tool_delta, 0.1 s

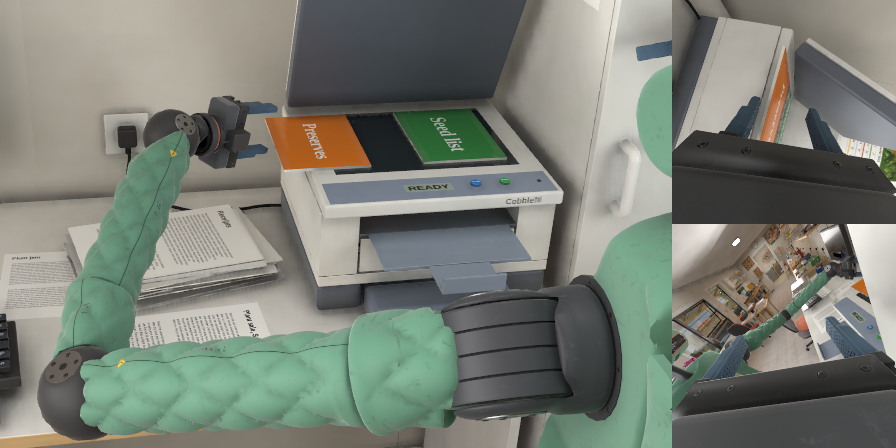R 492 542 1515, -96 12 -26, -19 42 89, 110. L -90 799 1754, 66 22 71, 21 -97 11, 65. Camera 1044, 2 49 87, 100 -4 0

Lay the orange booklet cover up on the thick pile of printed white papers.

R500500499500500500500 L489497514493501501500
